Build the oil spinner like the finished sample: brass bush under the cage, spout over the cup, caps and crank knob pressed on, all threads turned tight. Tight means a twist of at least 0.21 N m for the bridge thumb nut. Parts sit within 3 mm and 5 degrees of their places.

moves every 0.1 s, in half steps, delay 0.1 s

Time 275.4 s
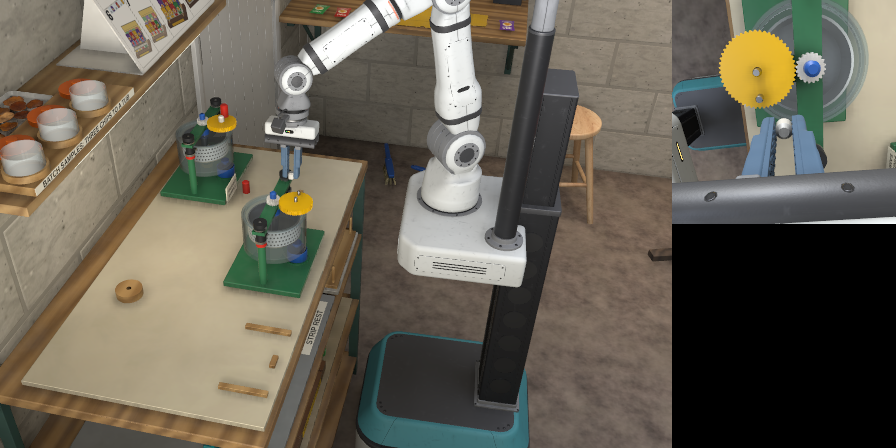C537 R478736604497599488402500521014e559638641

R511496441
R504498469500502498500
R500498488
hold
hold
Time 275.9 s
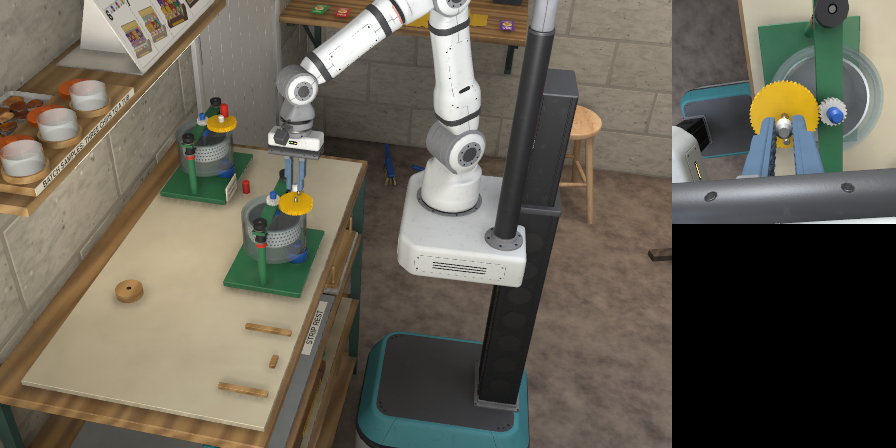C537 R480735593498599488403500522014e558638638

R500500500
R500502500
R500512502
R501522504
R498528502
R498526502
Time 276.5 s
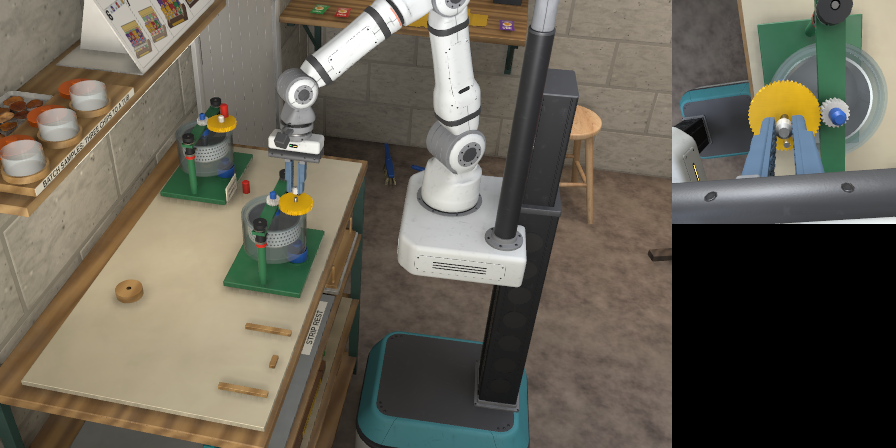C537 R480738593498599488403500522014e557639638

R500526500
R500524500
R500526500
R500524500
R500522500
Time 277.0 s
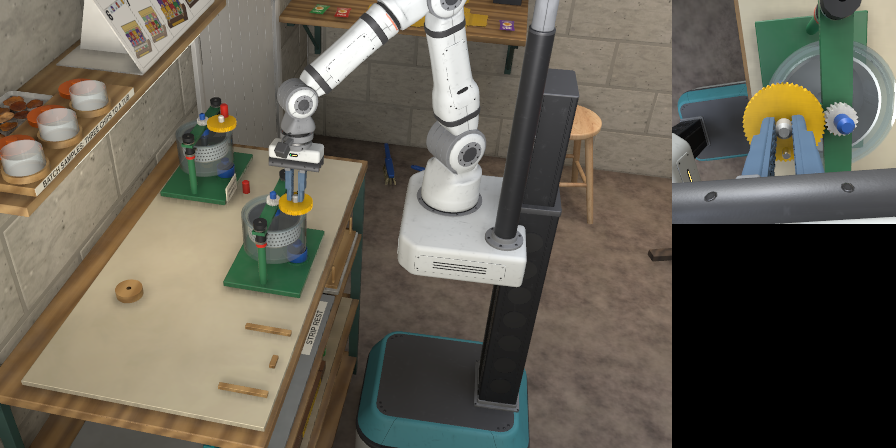C537 R480743593497599488403500522014e554639637

hold
hold
R500512500
R500504500
R500498500500500500500
R500496500
